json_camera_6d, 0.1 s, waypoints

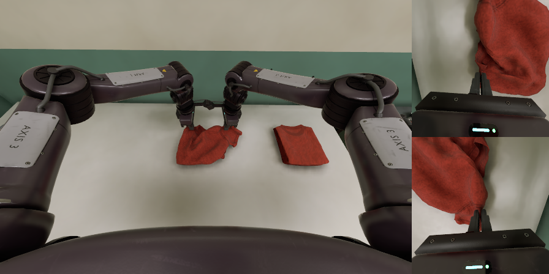R 95 -48 733, -6 51 86, -10 -86 50, 5. L -67 -49 733, 9 52 85, -6 86 -51, 3. Base. Head 0 54. Camera 636, 0 -58 -82
{"right": {"position": [0.095, -0.048, 0.733], "rotation": [-0.993, 0.061, -0.101, -0.104, -0.857, 0.505], "gripper": 0.005}, "left": {"position": [-0.067, -0.049, 0.733], "rotation": [0.994, 0.004, -0.108, -0.059, 0.855, -0.514], "gripper": 0.003}, "base": [0.000, 0.000, 0.000], "head": [0.000, 0.949]}

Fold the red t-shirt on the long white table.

{"right": {"position": [0.102, -0.066, 0.686], "rotation": [-0.996, 0.025, -0.081, -0.060, -0.885, 0.461], "gripper": 0.006}, "left": {"position": [-0.078, -0.071, 0.687], "rotation": [0.993, 0.009, -0.115, -0.058, 0.900, -0.433], "gripper": 0.001}, "base": [0.000, 0.000, 0.000], "head": [0.000, 0.947]}
